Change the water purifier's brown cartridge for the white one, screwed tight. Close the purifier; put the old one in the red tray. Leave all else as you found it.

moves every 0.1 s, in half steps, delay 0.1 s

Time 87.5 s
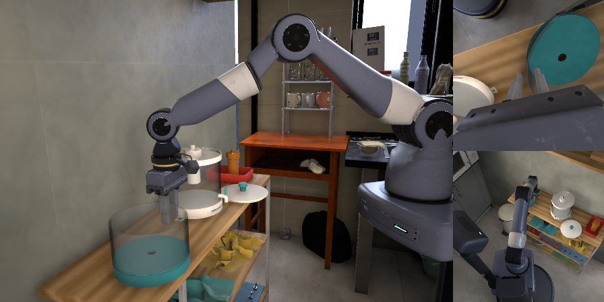C514 R464591442500600500463500407026e536488444

R502500500500500500474
hold
R502498500
hold
hold
hold
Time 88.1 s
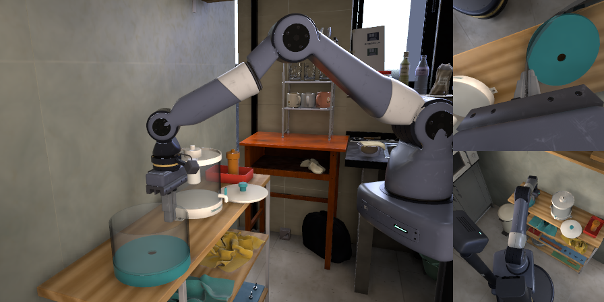C514 R464591442500600500463500407003e536488444

R502494500
R502478500
R502456500
R501426504498500501500
R503402511
R506390526
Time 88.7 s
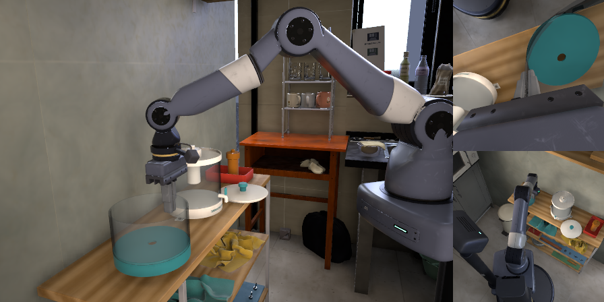C514 R464580443500600501463501407003e540481444

R508392541
R512400559
R517412572
R519424587
R519436596
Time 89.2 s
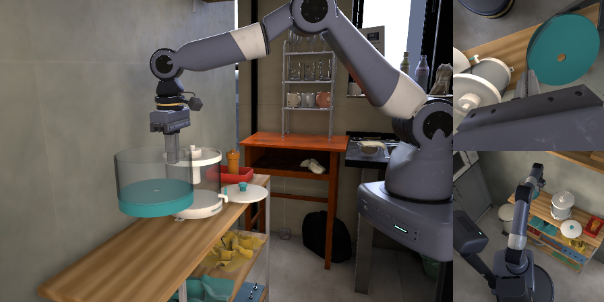C514 R468554458500600500463500407003e549471452

R521446604
R524454607
R524458609
R524460607
R522460607
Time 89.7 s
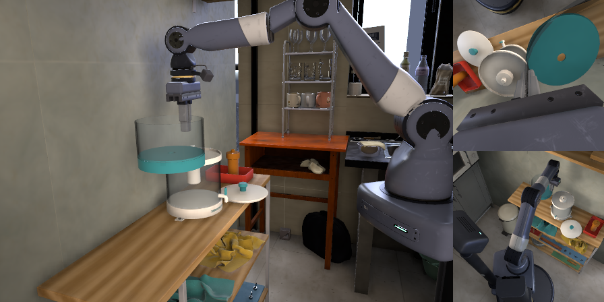C514 R473542483501600500463500407003e553469462

R524458607
R524460607
R524466607
R522492599
R520524585
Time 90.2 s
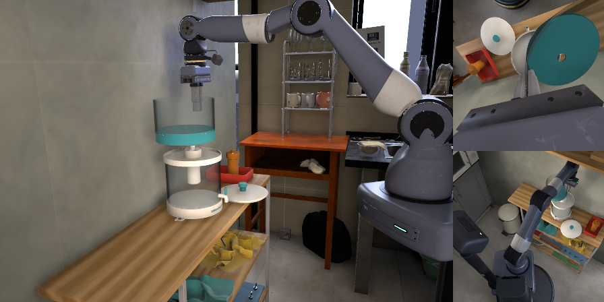C514 R479532512501600500463500407003e554473475

R512550550
R506558518
R504548501
R503532497
R503514497
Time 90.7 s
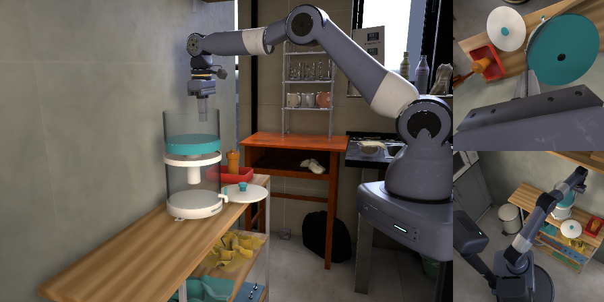C514 R481544524501600500463501407003e553477481

hold
hold
R502496499498500501500
hold
R500496498
R499496496
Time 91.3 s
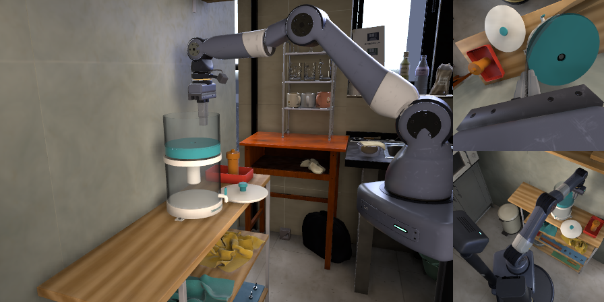C514 R481546524500600500463500407003e553477482

R500498494
R501502496
R502506499
R502508499
R502506499
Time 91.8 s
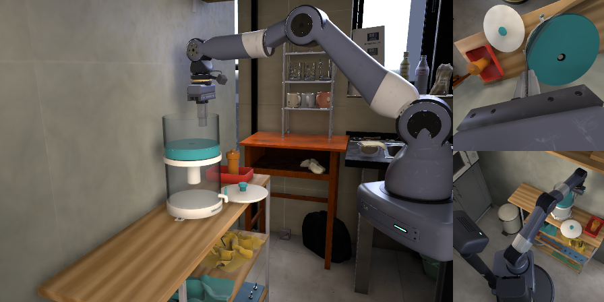C514 R481547524500600500463500407003e553478481

R500506498
R502506499
R502506499
R502506499
R502496499
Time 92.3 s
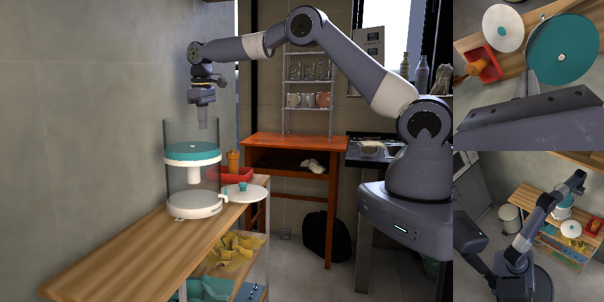C514 R481549524500600500463500407003e553478482

hold
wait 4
R502498500500500500514
R502498500500500500513
hold
hold
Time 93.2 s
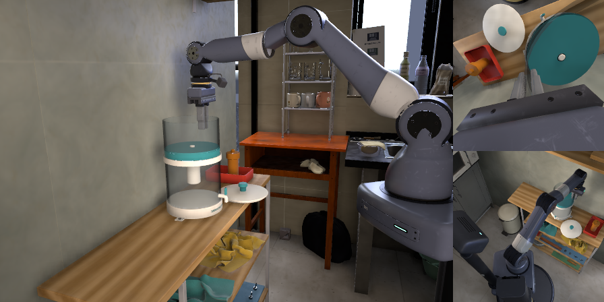C514 R481549524501600500463500407017e552478482

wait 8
R503498497
hold
hold
hold
R502478500500500500539
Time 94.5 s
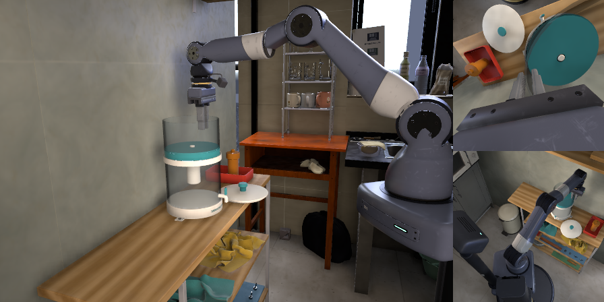C514 R481549524500600500463500407016e553478481

R502454500
R500426500
R504408499500500502500
R526404504
R553420511
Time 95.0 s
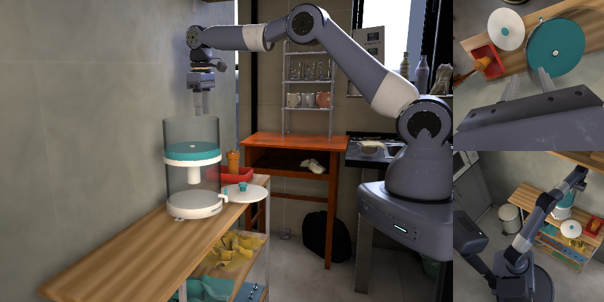C514 R481532524500600500463500407050e555475481

R577476515
R588534518
R584570517
R577586515
R563596512
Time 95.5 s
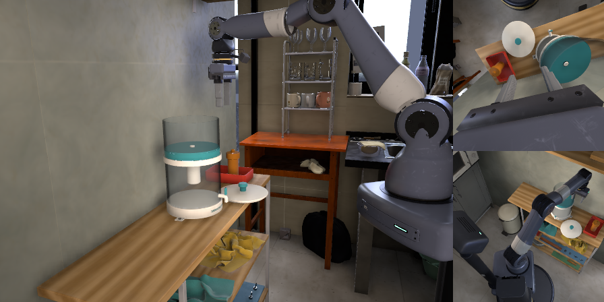C514 R500533528499600499463499407055e568464479

R549604510
R535610507
R526612504
R518610502
R510612501
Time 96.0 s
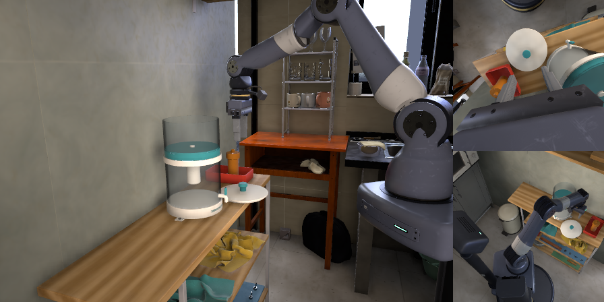C514 R512562531500600499463499407055e569465483

R504608499
R502598499
R500572498
R500546498
R502522499
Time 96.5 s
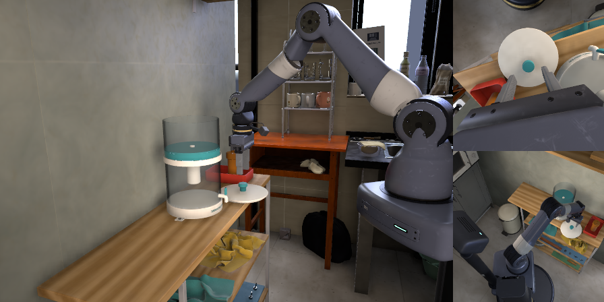C514 R513589531500600499463499407055e561475490

hold
hold
hold
R500512498
R502528499
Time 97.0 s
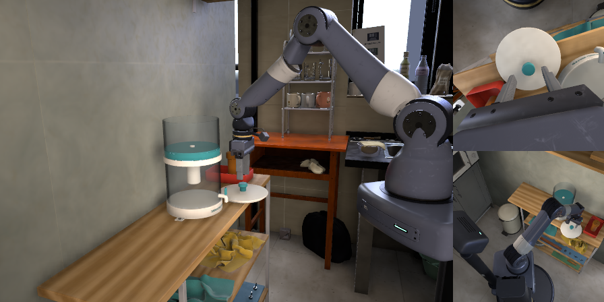C514 R513592531500600500463499407055e560477491

R502538500
R502540500
R502534499
R502528499
R502516499
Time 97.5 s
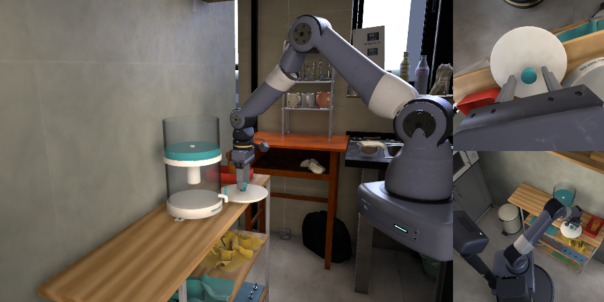C514 R513602531500600499463499407055e557482494

hold
hold
hold
R500498500502500500460
R500498500502500500460
R500498498500500500460
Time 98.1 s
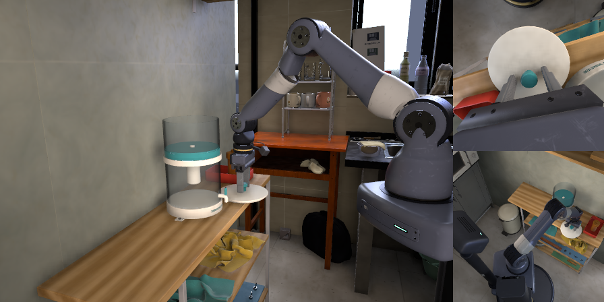C514 R513604531500600500463500407050e557483494

R500498498500500500460
hold
hold
R502488499
R504468501
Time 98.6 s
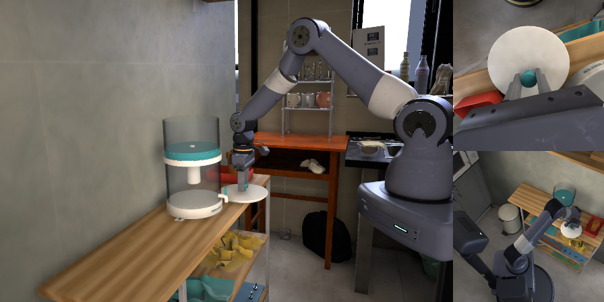C514 R513604531500600500463500407031e557483494

R506438501
R508410502
R510392501
R512384501
R512380501
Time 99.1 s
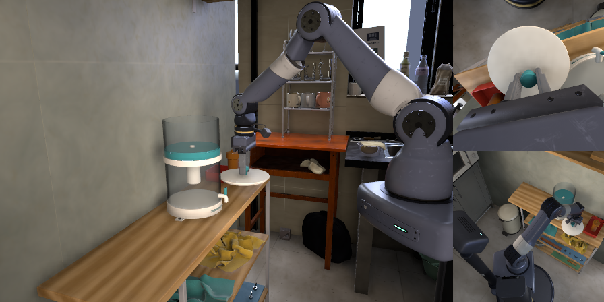C514 R514586531499600500463500407031e563473489

R512380501
R510380501
R508380500
R501382496
R490380489
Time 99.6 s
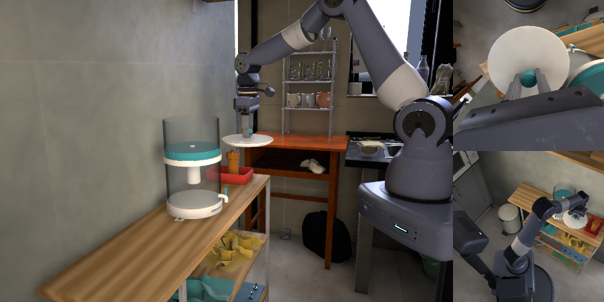C514 R517551531500600500463500407031e576459479

R472388479
R452398469
R432416458
R418436448
R409456444
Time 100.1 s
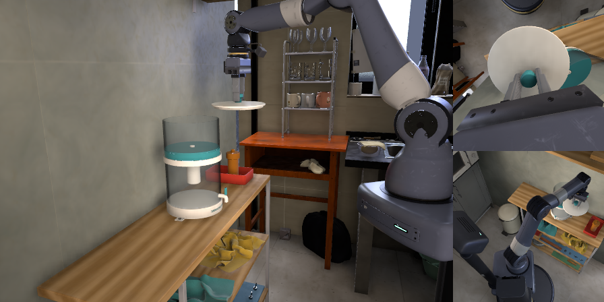C514 R508525525500600501463500407031e575458475

R402470440
R400486440
R399500441
R418524450
R447554466
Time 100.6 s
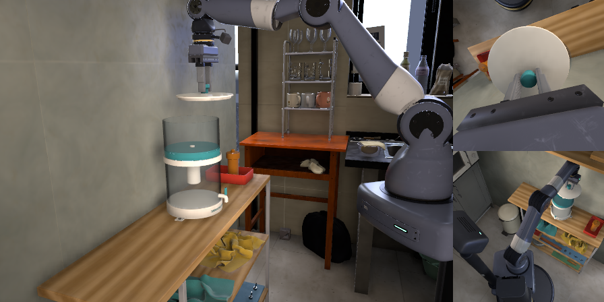C514 R479519508500600500463501407031e554472472

R475560483
R493548494
R502528500
hold
hold
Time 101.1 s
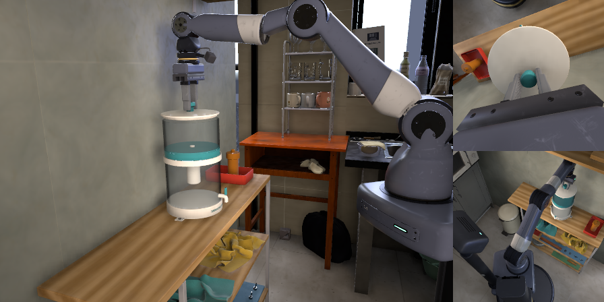C514 R473532504500600500463500407031e551474472

hold
hold
R502500499
R502504499
R502506499
R504508499
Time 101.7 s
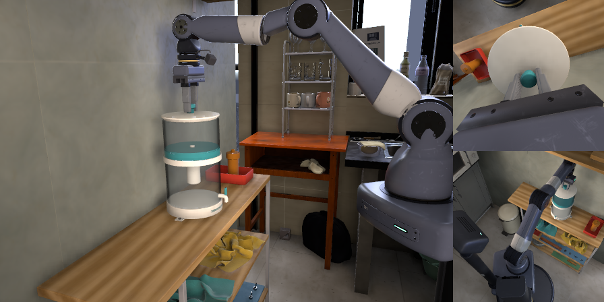C514 R473533504500600500463500407031e551474472

R504508499
R502506499
R502506500
R502508500
R502498499
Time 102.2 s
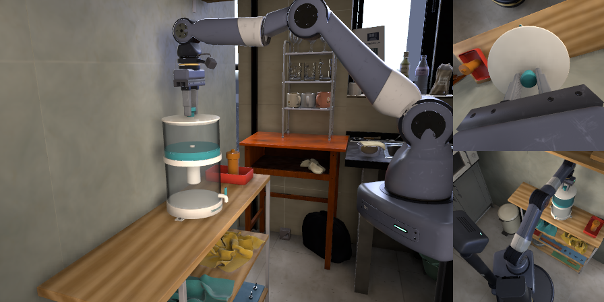C514 R474535504500600500463500407031e552474472

hold
hold
R502498500
hold
hold
R502498500500500500539
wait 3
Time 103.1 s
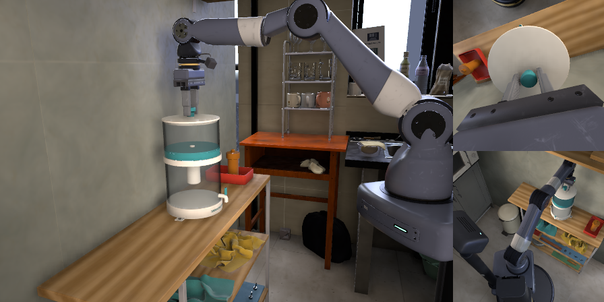C514 R473535505500600500463500407046e551474472

hold
hold
R502498499
R502484499
R502462499
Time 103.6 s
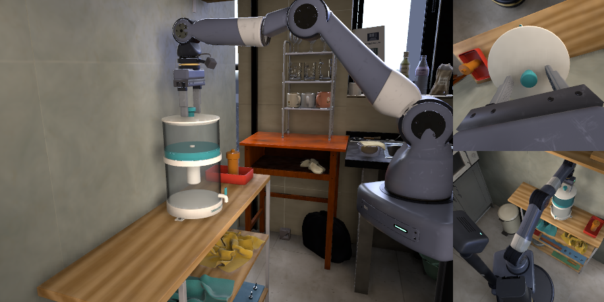C514 R474535504500600500463500407070e551474472

R520446493
R548440481
R581450467
R604474456
R616492451
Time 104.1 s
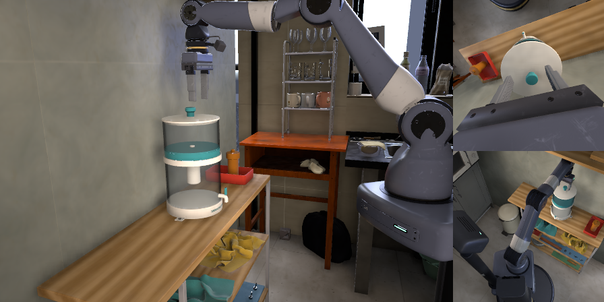C514 R486522499499600500463500407070e567459465

R618498451
R617498453499500498500
R610498456
R588500462
R563500473
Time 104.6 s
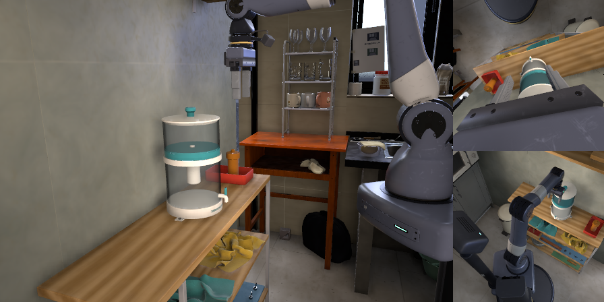C514 R513522488500600500463500407070e590448456

R537500485
hold
hold
hold
hold
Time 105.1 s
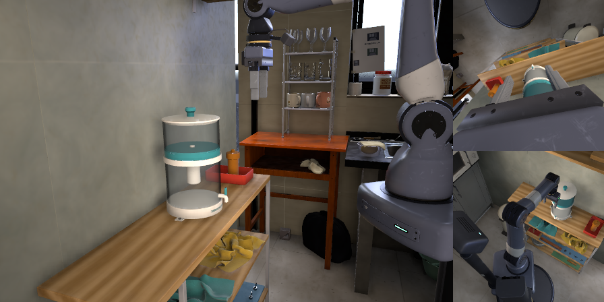C514 R522522484500600500463500407070e598445453

hold
hold
R500500502
hold
hold
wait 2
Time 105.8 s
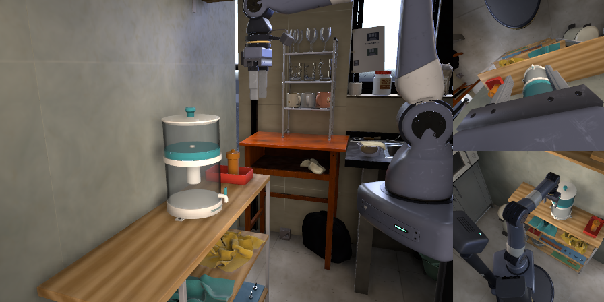C514 R522522484500600500463500407070e597445453

hold
hold
hold
hold
hold
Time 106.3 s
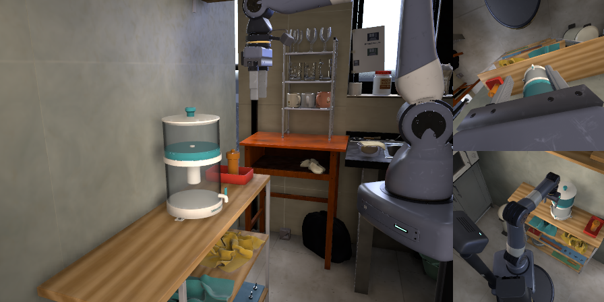C514 R522522484500600500463500407070e597445453

done
